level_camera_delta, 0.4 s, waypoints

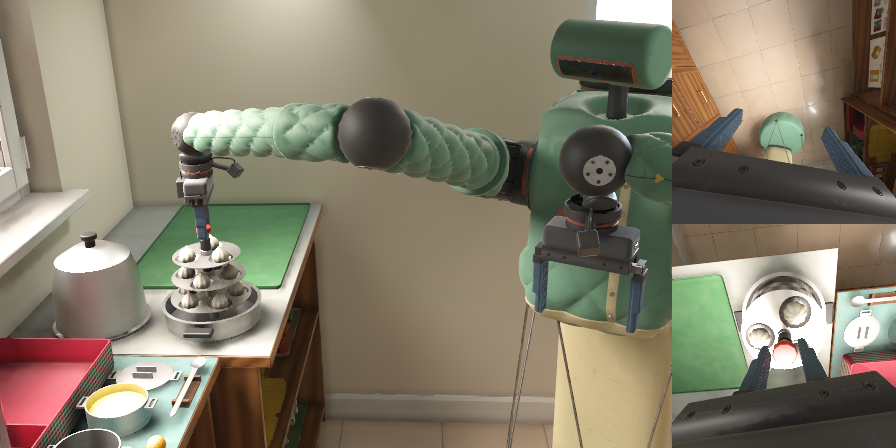R -310 612 1580, -1 100 0, 3 0 -100, 38. L 307 507 946, 0 100 0, -84 0 54, 110. Base. Camera 830, -2 36 93, 100 5 0

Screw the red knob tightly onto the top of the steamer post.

R500500500500403500500 L500500500 B500500500
